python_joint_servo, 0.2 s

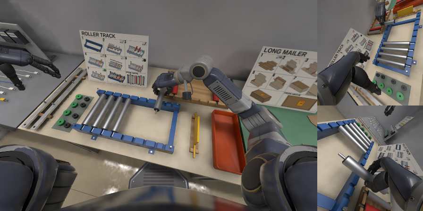R joints 36 62 -68 101 74 -71 -26, 471 -15 124, 18 9 -98, 20 97 12, 25, tips 15 27 124, 22 67 125, 5 67 125, -10 43 56, -22 42 51. L joints 80 86 -52 72 108 -106 -53, 414 449 264, 0 0 -100, -58 82 0, 96, tips 15 12 123, 21 -106 124, 4 -106 125, -13 -107 122, -28 -104 102. Torso joints 511. Base. Head 0 56. Camera 104 1 560, 56 0 -83, 0 -100 0
right.servo_j([0.621, 1.082, -1.186, 1.771, 1.295, -1.237, -0.456])
right.gripper.move(0.025)
right.move_thumb(0.015, 0.027, 0.124)
right.move_index(0.022, 0.067, 0.125)
right.move_middle(0.005, 0.067, 0.125)
right.move_ring(-0.010, 0.043, 0.056)
right.move_little(-0.022, 0.042, 0.051)
left.servo_j([1.398, 1.504, -0.912, 1.264, 1.890, -1.844, -0.934])
left.gripper.move(0.096)
left.move_thumb(0.015, 0.012, 0.123)
left.move_index(0.021, -0.106, 0.124)
left.move_middle(0.004, -0.106, 0.125)
left.move_ring(-0.013, -0.107, 0.122)
left.move_little(-0.028, -0.104, 0.102)
torso.move(0.511)
base.move(0.000, 0.000, 0.000)
head.move(0.001, 0.978)

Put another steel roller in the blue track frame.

right.servo_j([0.536, 1.090, -1.225, 1.873, 1.189, -1.246, -0.251])
right.gripper.move(0.010)
right.move_thumb(0.020, 0.068, 0.105)
right.move_index(0.021, 0.046, 0.117)
right.move_middle(0.005, 0.047, 0.116)
right.move_ring(-0.010, 0.042, 0.056)
head.move(0.002, 0.978)
